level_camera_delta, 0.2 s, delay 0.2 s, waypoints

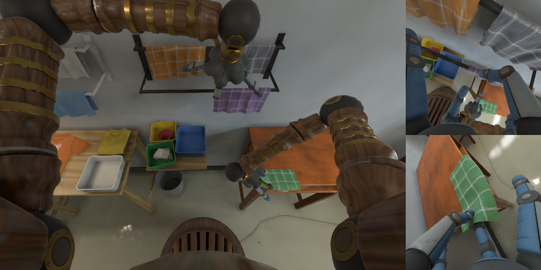R 315 834 319, 65 73 22, -74 67 -2, 0, tips 0 -10 181, 120 0 176, 0 9 183, -120 0 175. L 69 373 502, -1 86 50, 33 -47 82, 44, tips 0 32 179, 144 0 159, 0 -32 179, -146 0 157. Base. Head 0 54. Camera 861, 0 82 58, 100 0 0

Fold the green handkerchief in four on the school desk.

R519477501500500522500t500514492i497500501m500479489r504500501 L499500500499500500501t500500500i503500498m500500500r500500500 B500500500
